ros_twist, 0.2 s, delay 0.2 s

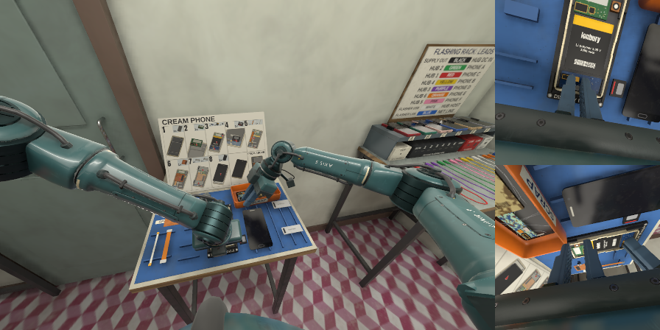R 496 -81 64, -1 53 -85, -100 -2 0, 19. L 388 15 23, 36 1 -93, 3 -100 0, 8. Base. Camera 116 -16 481, 80 -14 -58, -18 -98 0

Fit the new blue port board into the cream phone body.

right_twist: {linear: {x: 0.000, y: 0.000, z: 0.000}, angular: {x: 0.00, y: 0.00, z: 0.00}}
right_gripper: {position: 0.019}
left_twist: {linear: {x: 0.000, y: 0.000, z: 0.000}, angular: {x: 0.00, y: 0.00, z: 0.00}}
left_gripper: {position: 0.016}
cmd_vel: {linear: {x: 0.000, y: 0.000}, angular: {z: 0.00}}
